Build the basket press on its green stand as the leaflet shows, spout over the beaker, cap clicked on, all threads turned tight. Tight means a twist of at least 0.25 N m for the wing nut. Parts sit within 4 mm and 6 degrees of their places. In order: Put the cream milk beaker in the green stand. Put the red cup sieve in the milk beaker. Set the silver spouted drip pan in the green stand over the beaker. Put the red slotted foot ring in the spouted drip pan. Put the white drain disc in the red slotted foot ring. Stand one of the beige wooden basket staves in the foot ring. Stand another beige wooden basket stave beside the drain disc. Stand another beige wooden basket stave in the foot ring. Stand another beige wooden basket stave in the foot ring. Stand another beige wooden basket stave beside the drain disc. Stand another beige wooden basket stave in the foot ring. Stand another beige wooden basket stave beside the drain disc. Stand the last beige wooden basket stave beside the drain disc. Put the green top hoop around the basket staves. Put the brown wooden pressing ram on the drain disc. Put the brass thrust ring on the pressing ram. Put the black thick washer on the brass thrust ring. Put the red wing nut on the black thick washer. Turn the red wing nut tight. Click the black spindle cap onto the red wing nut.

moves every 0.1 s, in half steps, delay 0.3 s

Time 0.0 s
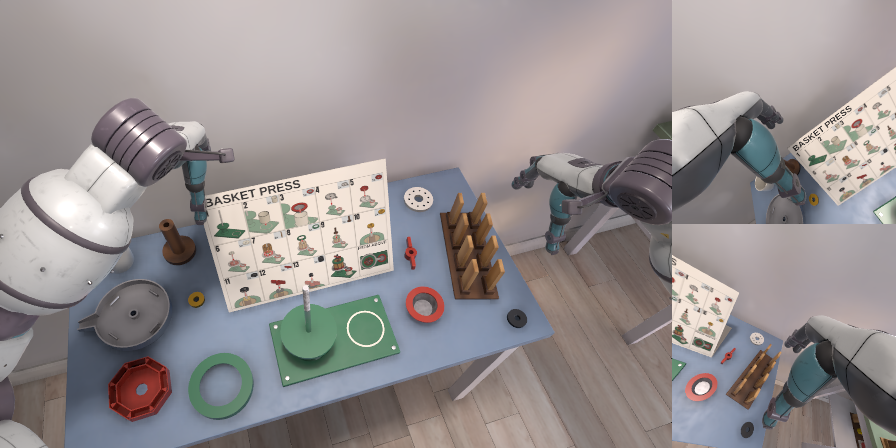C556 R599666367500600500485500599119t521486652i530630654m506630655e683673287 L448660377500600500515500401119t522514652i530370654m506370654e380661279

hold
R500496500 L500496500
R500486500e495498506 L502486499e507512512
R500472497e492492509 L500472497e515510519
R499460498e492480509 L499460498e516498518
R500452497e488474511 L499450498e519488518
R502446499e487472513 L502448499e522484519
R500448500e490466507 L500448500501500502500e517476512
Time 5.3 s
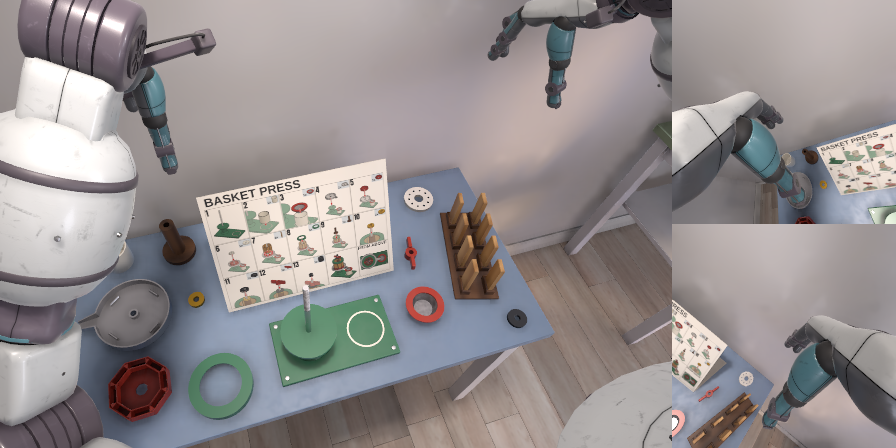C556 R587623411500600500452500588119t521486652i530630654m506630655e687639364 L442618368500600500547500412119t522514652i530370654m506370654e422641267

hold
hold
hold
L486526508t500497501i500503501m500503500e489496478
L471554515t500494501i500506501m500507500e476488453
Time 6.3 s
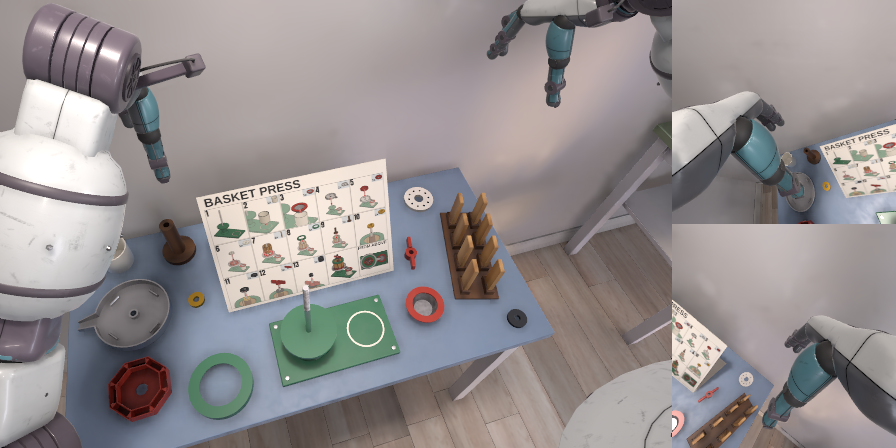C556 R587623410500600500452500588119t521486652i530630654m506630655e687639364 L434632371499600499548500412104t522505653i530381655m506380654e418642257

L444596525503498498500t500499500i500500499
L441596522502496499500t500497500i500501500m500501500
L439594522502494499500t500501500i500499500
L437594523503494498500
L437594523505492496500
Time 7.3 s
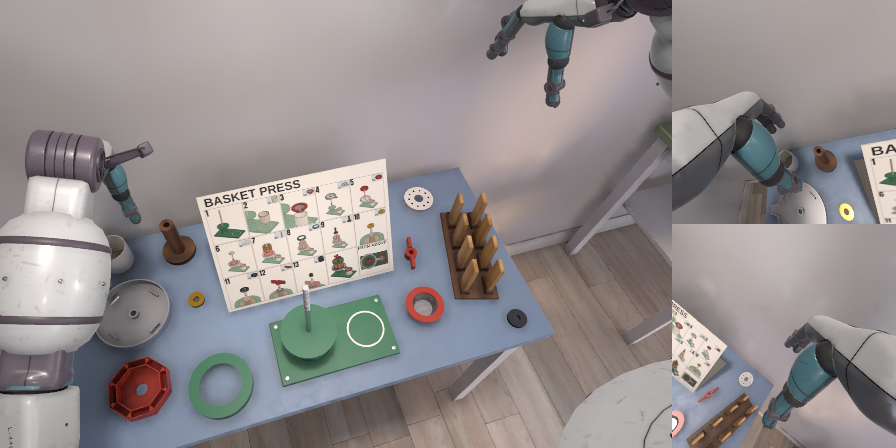C556 R587623410500600500452500588119t521486652i530630654m506630655e687639364 L402682384505600503556499417096t522500654i530383655m506384654e420664251

L435562504514472489500
L443556498514470489500
L450556498514468489500
L456566498516470491500e505530486
L460578503514474492500
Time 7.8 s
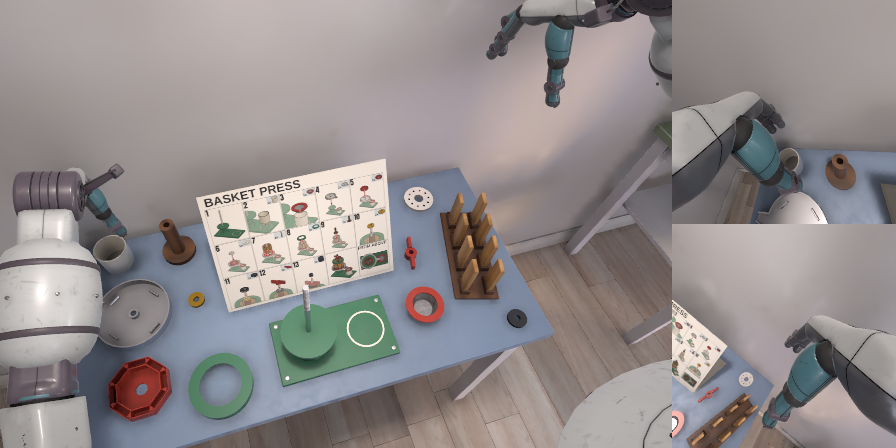C556 R587623410500600500452500588119t521486652i530630654m506630655e687639364 L385700386513598514573500431096t522500654i530383655m506384654e422673250

L460590508511480494500
L464598512508484497500
L471588515506488498500
L478568511504492499500
L489538506
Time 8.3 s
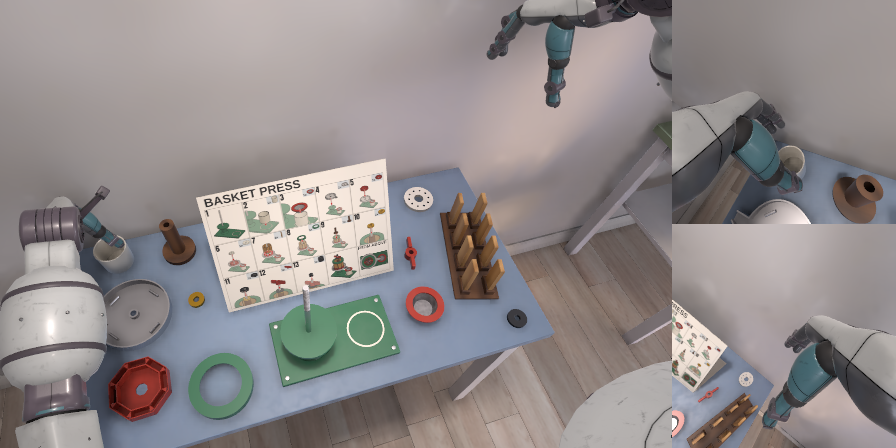C556 R587623410500600500452500588119t521486652i530630654m506630655e687639364 L375721388516595527585500448096t522500654i530383655m506384654e425682250

hold
hold
hold
L503518498501500502500
L506534495e500510487
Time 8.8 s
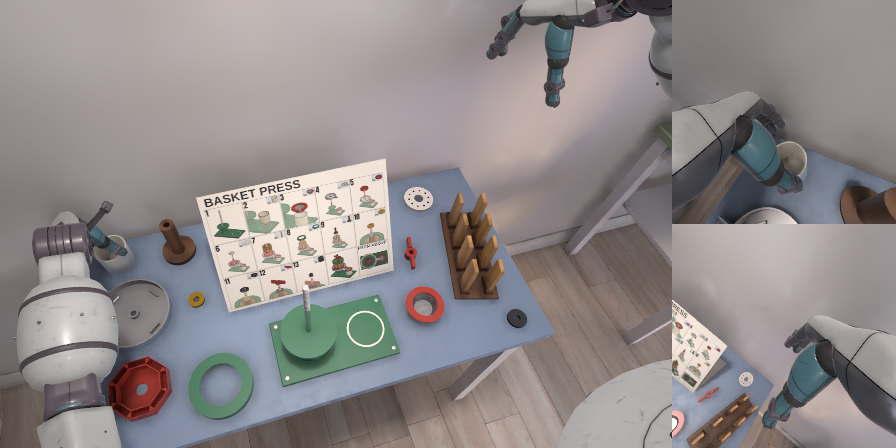C556 R587623410500600500452500588119t521486652i530630654m506630655e687639364 L372731389516594529587501451096t522500654i530383655m506384654e428685252

L505542494
L502538496
L502534499
L500526500
L500514500
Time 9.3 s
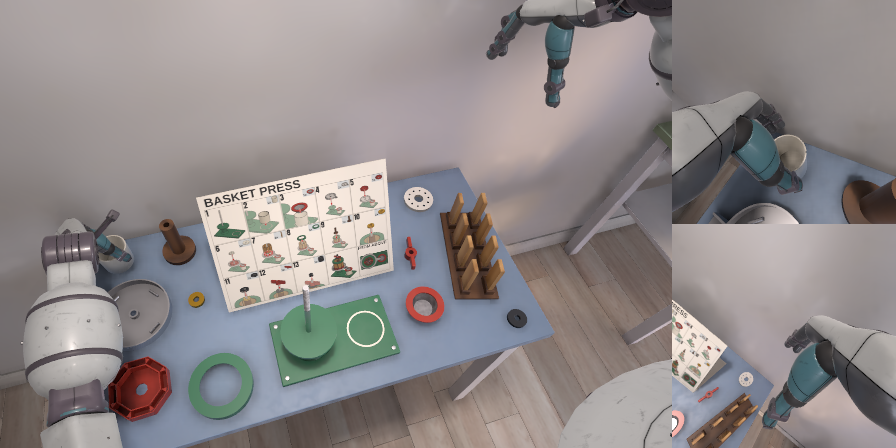C556 R587623410500600500452500588119t521486652i530630654m506630655e687639364 L373738388515594530587501451096t522500654i530383655m506384654e428688251

hold
L500500500
hold
Li500501500m500502500
Lt500497500i500505500m500505500
Lm500505500
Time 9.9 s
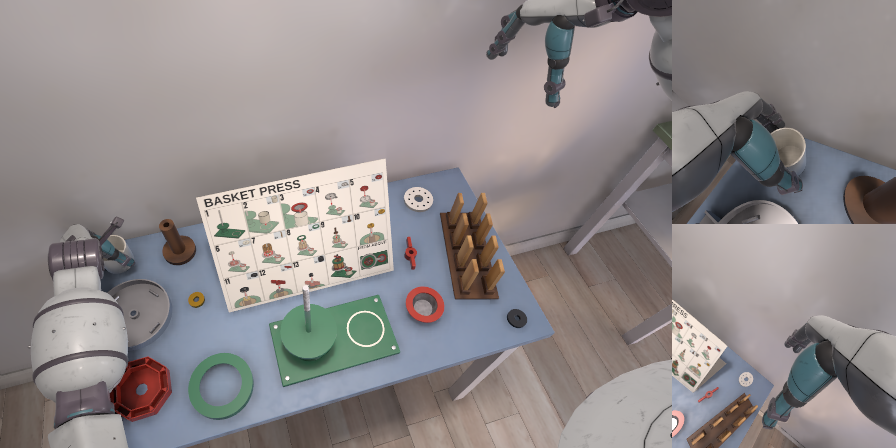C556 R587623410500600500452500588119t521486652i530630654m506630655e687639364 L373742388515594530587501451096t522500654i530383655m506384654e429689251

Li500505500m500505500
Lt499497500i500505500m500505500
Li500505500m500505500
Lt500497500i500505500m500505500
Li500505500m500505500
Lt500497500i500505500m500505500
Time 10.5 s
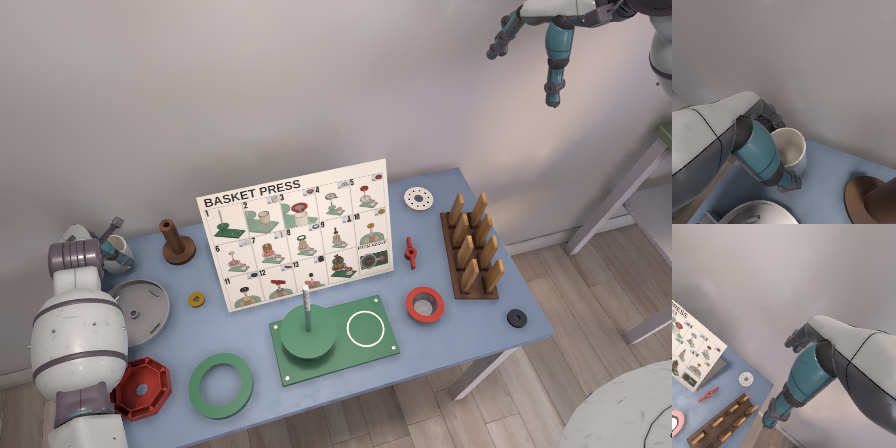C556 R587623410500600500452500588119t521486652i530630654m506630655e687639364 L373742388515594530587501451084t521496654i530391655m506392654e429689251

Li500505500m500505500
Lt500497500i500505500m500505500
Lt500497500i501500500m500505500
Lt500497500i500499500m500505500
Lt500499500i500502500m500501500
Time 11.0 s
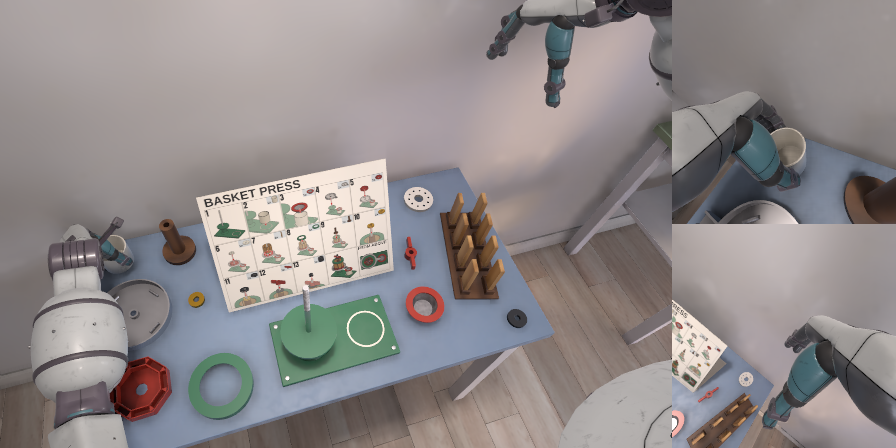C556 R587623410500600500452500588119t521486652i530630654m506630655e687639364 L373742388515594530587501451073t521493654i530398655m506399655e429689251

Lt500494500i500506500m500502500
Lt500488500i500509500m500504499
Lt501486499i500509499
Lt501485499i500510499m500506499
L500498500m500506499
L502488499
L503474498
L509454488
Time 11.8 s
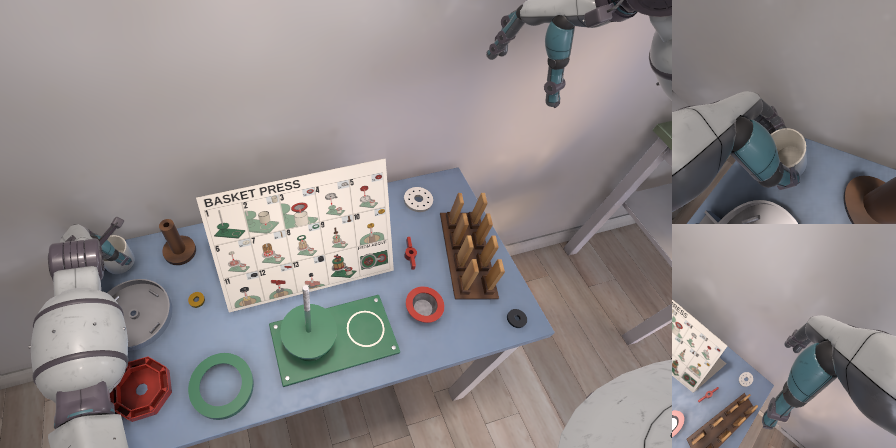C556 R587623410500600500452500588119t521486652i530630654m506630655e687639364 L373742388515594530587501451068t521490653i530401655m506402655e429689251

L515438481
L528420474500502500500
L540408470499504498500e473474458
L549404468499506498500e472470456
L555406470499506498500e477470460
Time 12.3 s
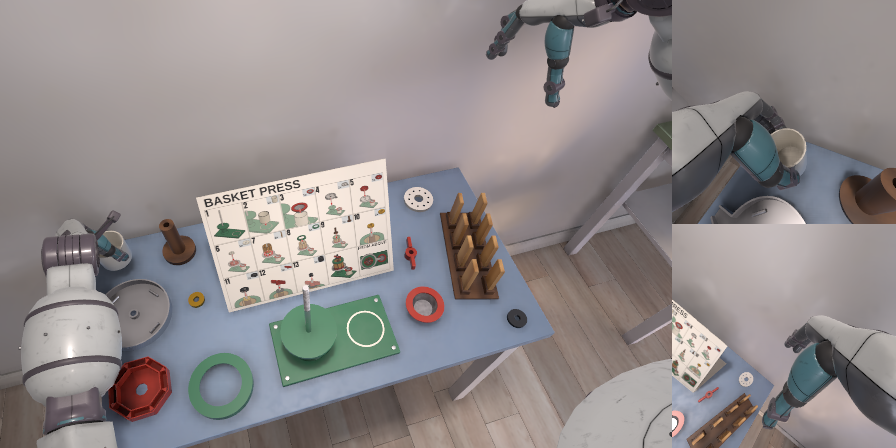C556 R587623410500600500452500588119t521486652i530630654m506630655e687639364 L376729385515594530587502451068t522490653i530401655m506403655e426687245

L564410471499508498500
L571412474499510498500
L579422475499512498500
L585426476499512498500
L589432478499512498500
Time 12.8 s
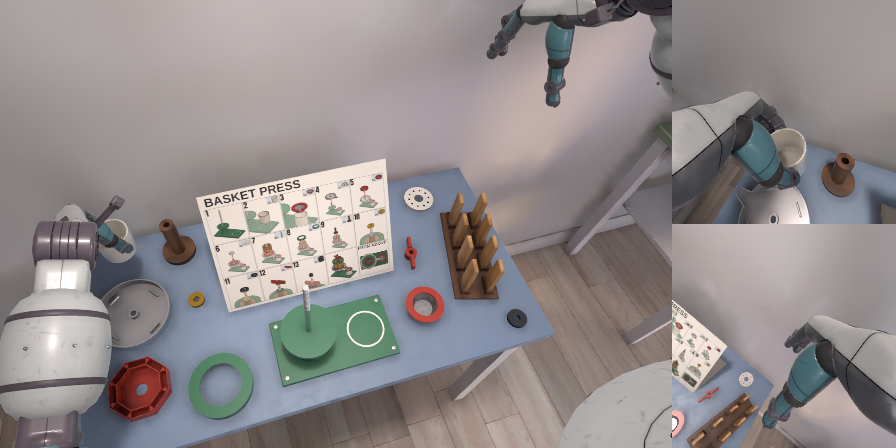C556 R587623410500600500452500588119t521486652i530630654m506630655e687639364 L391705377516594529584502446068t522490653i530401655m506403655e420680234

L593436480499514498500e490480490
L598444480498516497500e492482496
L602450482498516497500e496486501
L605458483499516498500
L606464484499516498500
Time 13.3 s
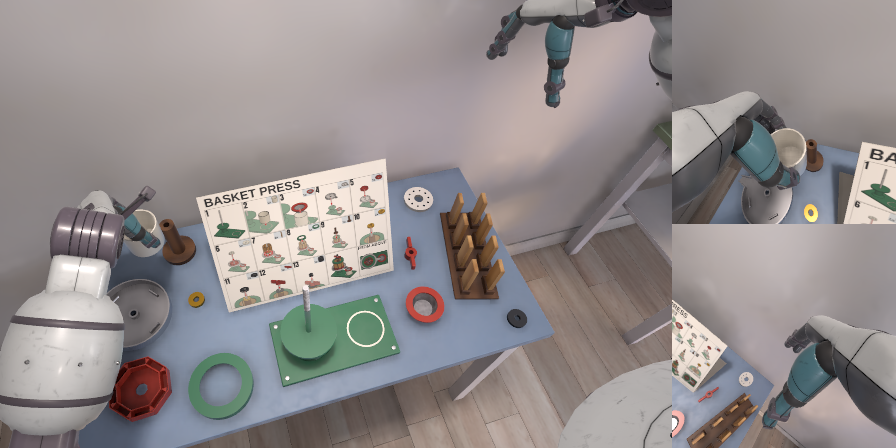C556 R587623410500600500452500588119t521486652i530630654m506630655e687639364 L415688371519594527578502437068t522490653i530401655m506403655e418676230

L609472485499518498500
L610476486499518498500
L611482488499518498500
L614488488499518498500e505502526
L613496487499518498500
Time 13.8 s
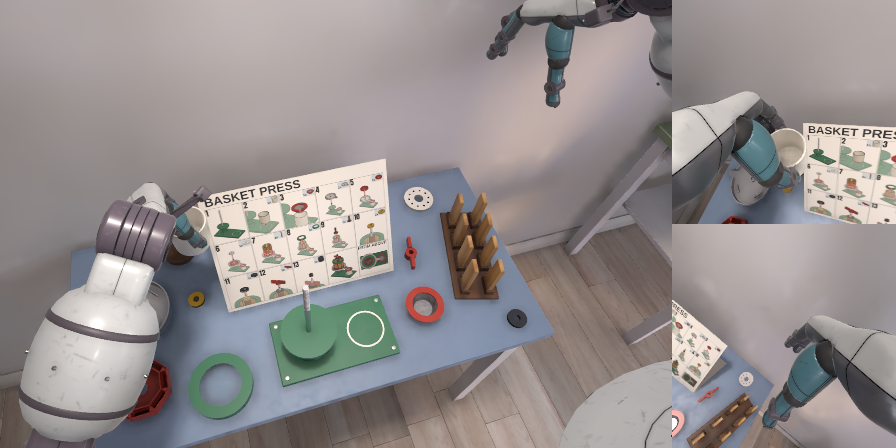C556 R587623410500600500452500588119t521486652i530630654m506630655e687639364 L443679367523594524568502427068t522490653i530401655m506403655e418676232

L613504487499520498500
L613512487499520498500
L610518486499518498500
L609526485499518498500
L606532484499518498500e519524528
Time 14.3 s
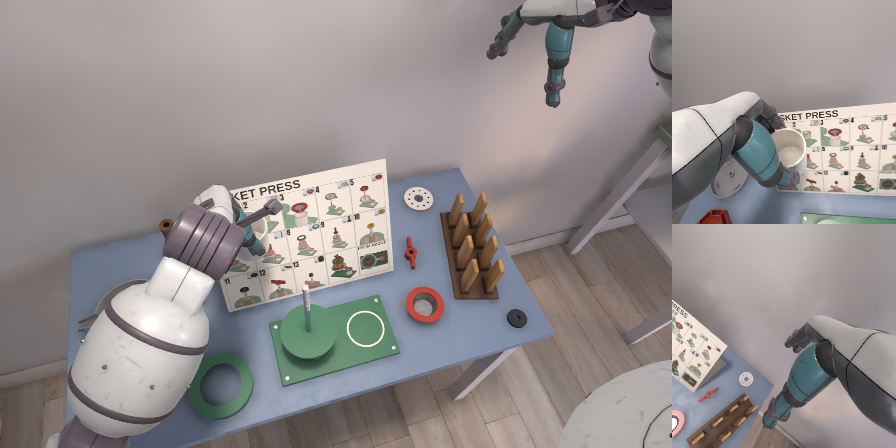C556 R587623410500600500452500588119t521486652i530630654m506630655e687639364 L472679363526594520555502417068t522490653i530401655m506403655e421679239

L602542482499516498500e521526524
L599548482500516500500
L594558481499516498500
L587566479499514498500
L577574476500512500500
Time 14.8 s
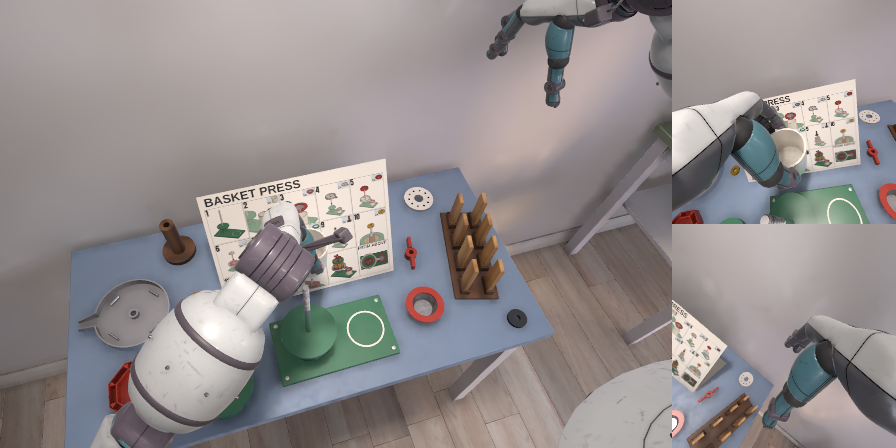C556 R587623410500600500452500588119t521486652i530630654m506630655e687639364 L500689358529594515542502409068t522490653i530401655m506403655e426687246

L573582474500512500500e523546490
L562590473500510500500
L551594471499508498500
L537598469499506498500
L527598469500506500500e514540449
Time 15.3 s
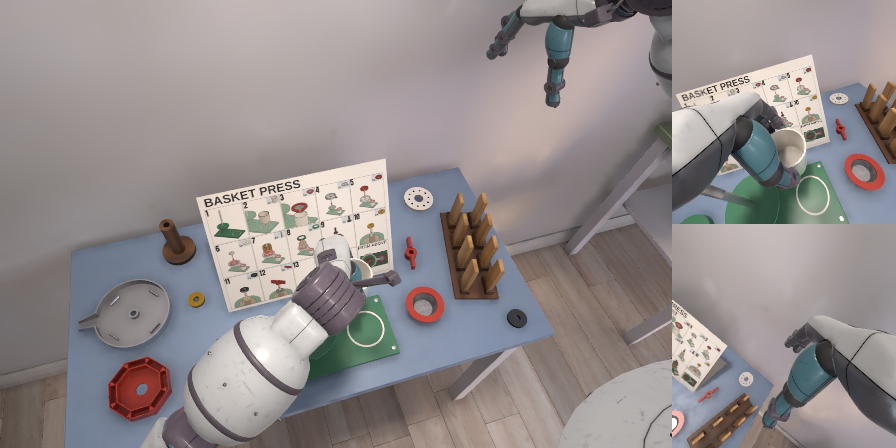C556 R587623410500600500452500588119t521486652i530630654m506630655e687639364 L521709352531595512532501405068t522490653i530401655m506403655e433699245

L517588472e510530450
L509568478e507522460
L503538488e503512475
L501514494
hold
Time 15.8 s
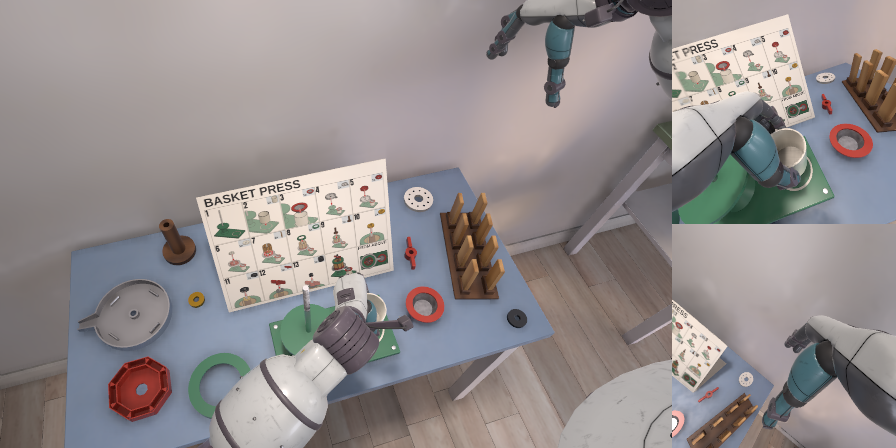C556 R587623410500600500452500588119t521486652i530630654m506630655e687639364 L527732345531594510528501404068t522490653i530401655m506403655e437709234

hold
L500500503
L501502504502500499500
L500508503
L498514501
L498518501
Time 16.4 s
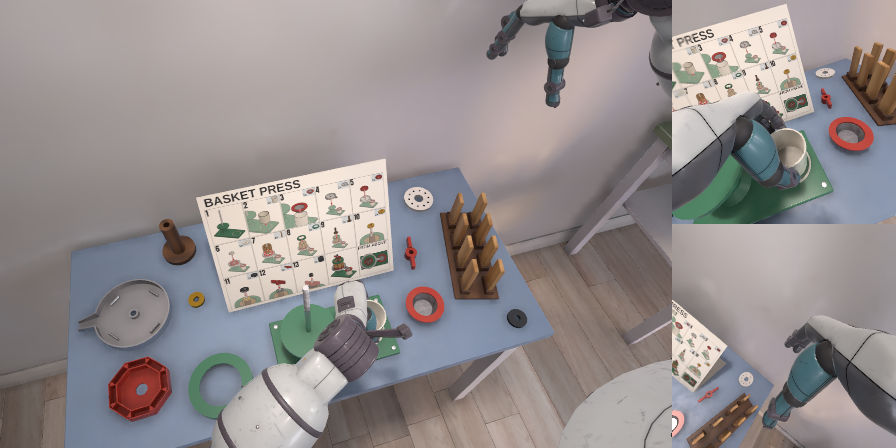C556 R587623410500600500452500588119t521486652i530630654m506630655e687639364 L527734344531594510528501404068t522490653i530401655m506403655e438710233

L500518500
hold
L500502500
hold
hold
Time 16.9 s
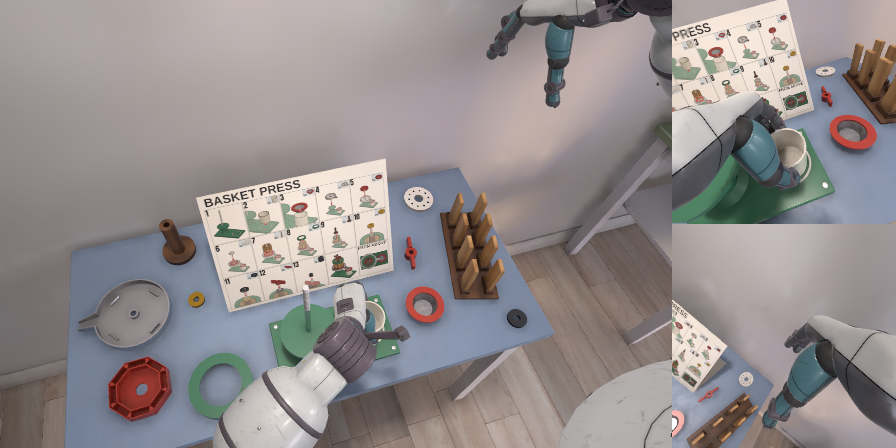C556 R587623410500600500452500588119t521486652i530630654m506630655e687639364 L527738345532594511528502404068t522490653i530401655m506403655e438711231

L500500500t500493500i499505499m500503499
Lt500499500i500501500m500501500
Lt500501500i500499500m500499500
hold
Lt500501500i500499500m500498500
Li500498500
Lt500504500i500494500m500495500
Lt500507500i500489500m500489500
Lt500509500i500488500m500486500
Lt500510500i500488500m500486500
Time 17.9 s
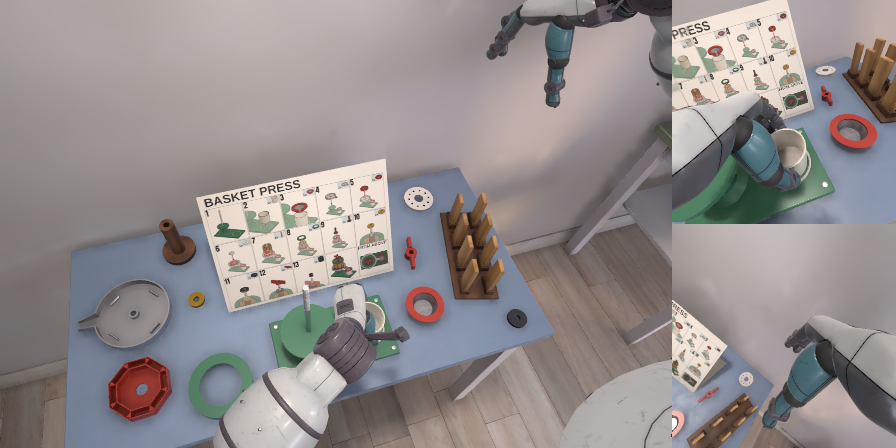C556 R587623410500600500452500588119t521486652i530630654m506630655e687639364 L527738345532594511528502404073t521493653i530399655m506400655e438711231

Lt500510500i500490500m500488500
Lt500505500
Lt500501500
Lt500498500
Lt500498500
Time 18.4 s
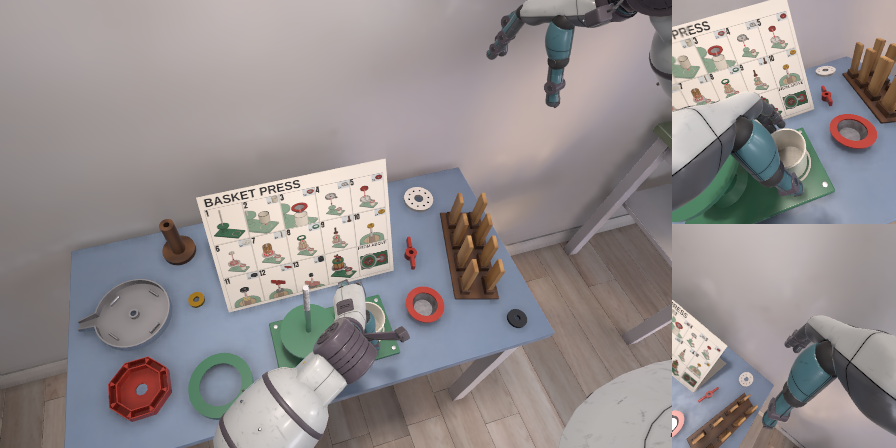C556 R587623410500600500452500588119t521486652i530630654m506630655e687639364 L527738345532594511528502404107t521508653i530381655m506381655e438711231

hold
L500488500
L500466500
L501452502
L504450502e490482523
L515460506e498488534
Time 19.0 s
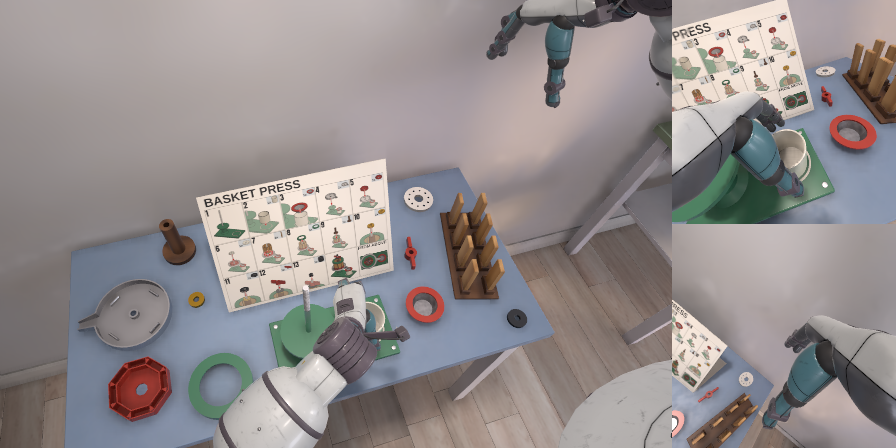C556 R587623410500600500452500588119t521486652i530630654m506630655e687639364 L527735345532594511528502404106t521505653i530379655m506379655e438711232

L529474515498502504500
L553490523495502514500
L576500530493502523500
L592510535491502527500e578516635
L600522535490502530500e588510634
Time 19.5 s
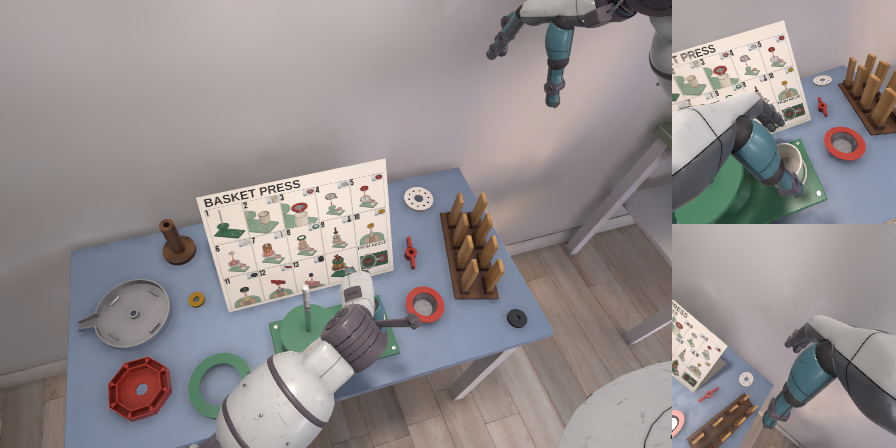C556 R587623410500600500452500588119t521486652i530630654m506630655e687639364 L533726347528595510527502404106t521505653i530379655m506379655e441710244

L595534533492502529500e593508618
L590542529494502525500e590510595
L575546526496502518500e575510566
L556542520498502511500e556510540
L534532512499500506500
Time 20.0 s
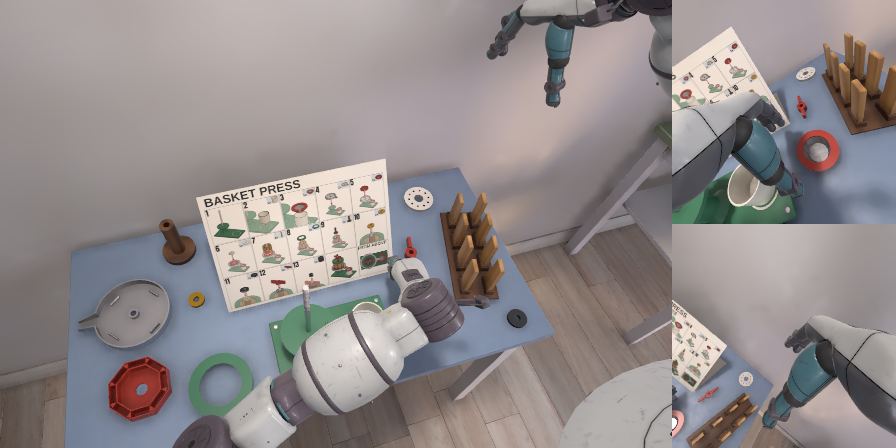C556 R587623411500600500452500588119t521486652i530630654m506630655e687639364 L556733356505600502525500403106t521506653i530379655m506379655e463713275

hold
hold
hold
L500500500
L500504500
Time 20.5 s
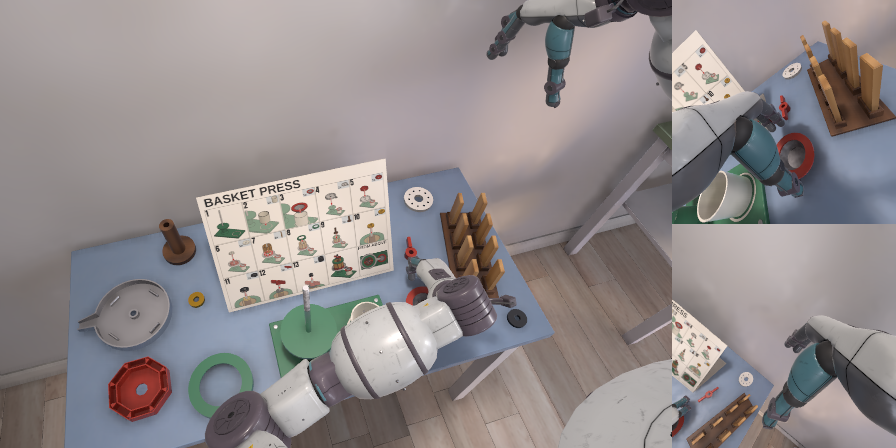C556 R587623410500600500452500588119t521486652i530630654m506630655e687639364 L564740359499600501525501403106t521506653i530379655m506379655e471715281

L500518500
L502532499
L500534500
L500528500
L499518498
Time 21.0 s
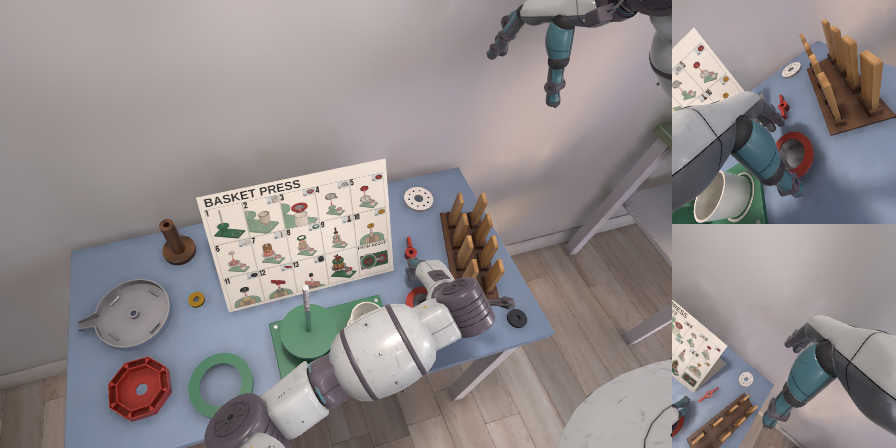C556 R587623410500600500452500588119t521486652i530630654m506630655e687639364 L564743359499600501525501403106t521506653i530379655m506379655e471716279

hold
L500500500
hold
Lt500499500i500501500m500501500
Lt500496500i500504500m500504500
Lt500496500i500504500
Lt500496500i500504500m500504500
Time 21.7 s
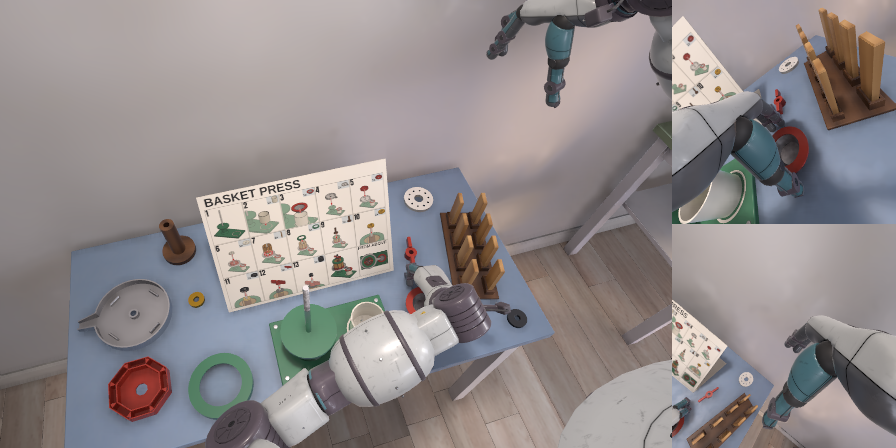C556 R587623410500600500452500588119t521486652i530630654m506630655e687639364 L564747359500600501525501403106t521505653i530379655m506379655e472718278

Lt500496500i500504500m500505500
Lt500496500i500504500
Lt500496500i500504500m500505500
Lt500497500i500504500m500505500
Lt500497500i500504500m500505500
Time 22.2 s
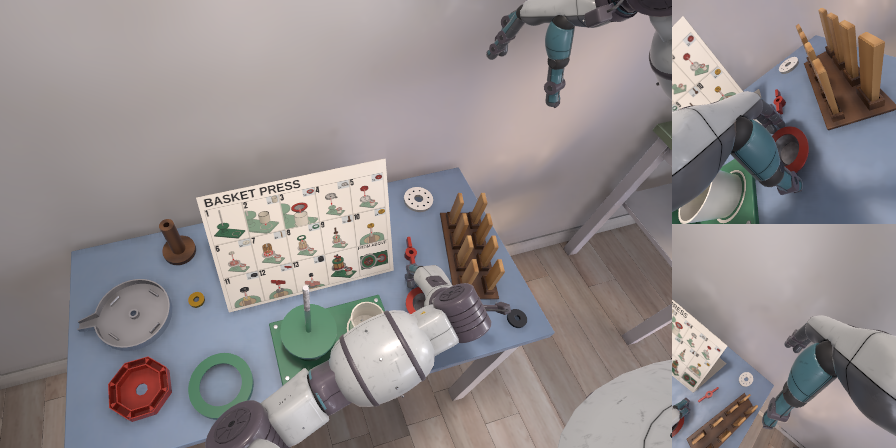C556 R587623410500600500452500588119t521486652i530630654m506630655e687639364 L564747359500600501525501403092t522498654i530386655m506386655e472718278

Lt500502500i500499500m500505500
Lm500501500
Lt500496500i500502500
Lt500490500i500506500m500501499
Lt500488500i500508500m500503499
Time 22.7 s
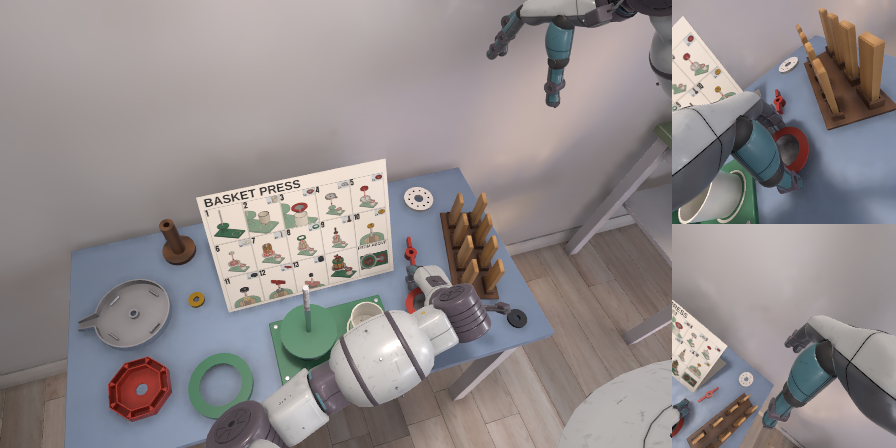C556 R587623410500600500452500588119t521486652i530630654m506630655e687639364 L564747359500600501525501403089t522499653i530388655m506391655e472718278

Lm500504499
Lt500489500i499508500m500506500
L500498500
L500490500e494490505
L497478500e492486509
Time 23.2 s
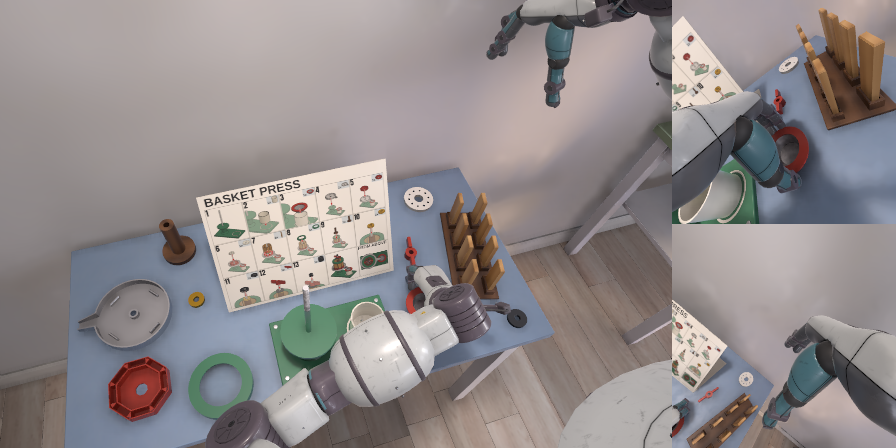C556 R587623410500600500452500588119t521486652i530630654m506630655e687639364 L564747359500600501525501403085t521496653i530390655m506391654e472718278

L488462497
L480452493
L469434489
L459420483e465470504
L446418478e456464498
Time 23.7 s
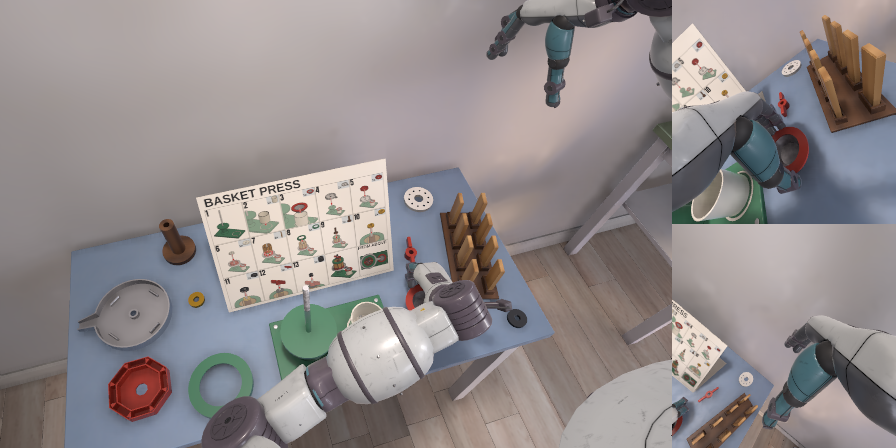C556 R587623410500600500452500588119t521486652i530630654m506630655e687639364 L562740358500600501525501403084t521496653i530390654m506392654e469715279

L436426476e450466490
L431446472498498501500e448474474
L429468469498496501500e445480461
L423492468e441486442
L421512469e438492429
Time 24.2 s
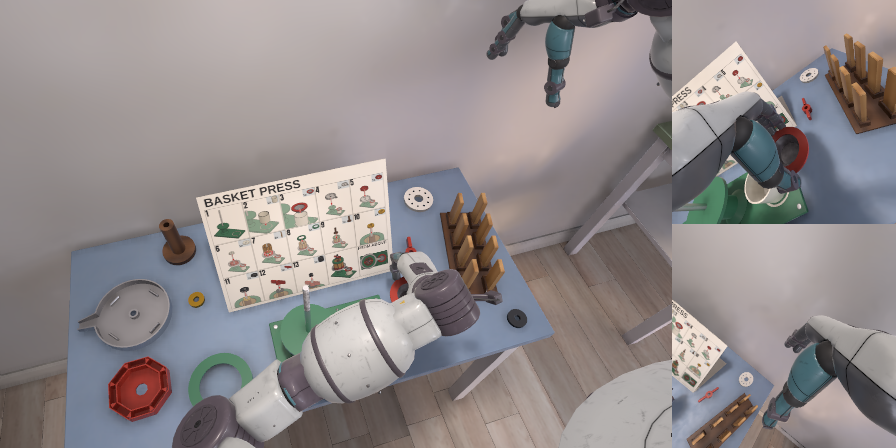C556 R587623410500600500452500588119t521486652i530630654m506630655e687639364 L548722352500600501526501403084t521496653i530390654m506392654e458707276

L431522475499498498500e447494430
L447524480
L470516487
hold
hold
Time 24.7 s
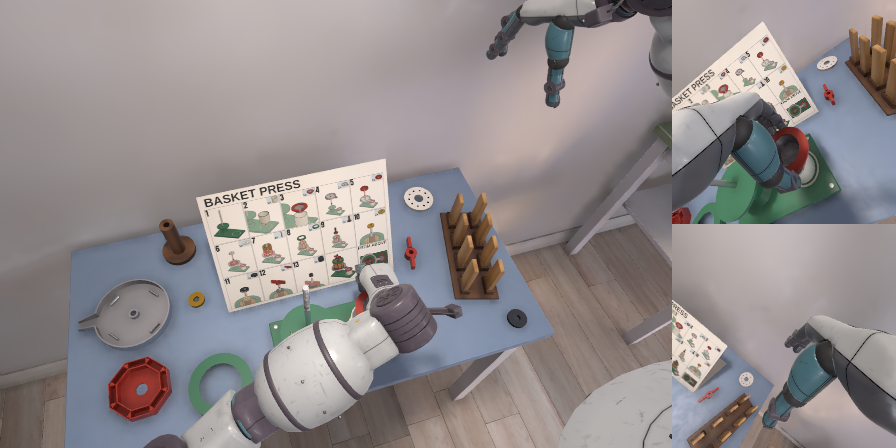C556 R587623410500600500452500588119t521486652i530630654m506630655e687639364 L530724345500600501527501404084t521496653i530390654m506392654e444705259

L501500502
hold
L498502501500500503500
L501504502
L501510502
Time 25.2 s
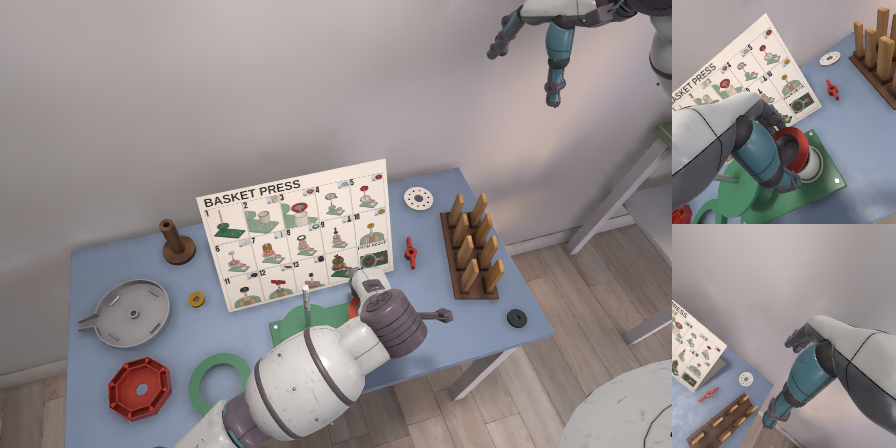C556 R587623410500600500452500588119t521486652i530630654m506630655e687639364 L528724344500600501527501404084t521496653i530390654m506392654e443705258

L501516502
L500526500
L500536500
L500534500
L500526500
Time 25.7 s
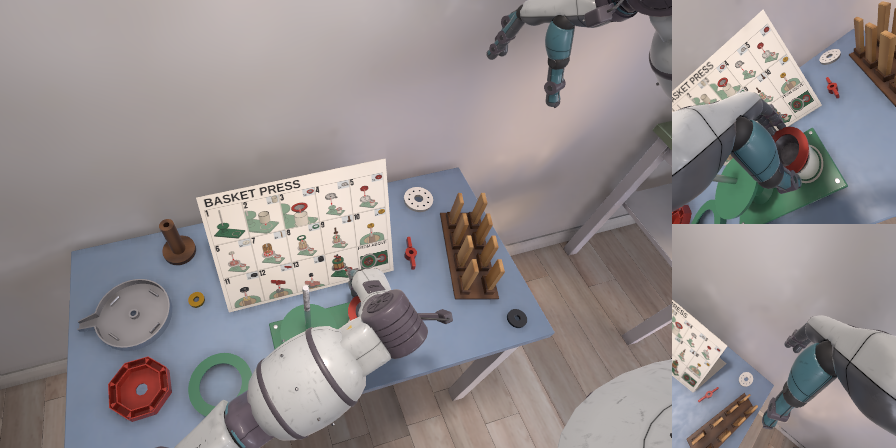C556 R587623410500600500452500588119t521486652i530630654m506630655e687639364 L528728345499600500527501404084t521496653i530390654m506392654e444706257

L500514500
hold
hold
Lt500491501i500505501m500503500
Lt500497500i500502500m500501500
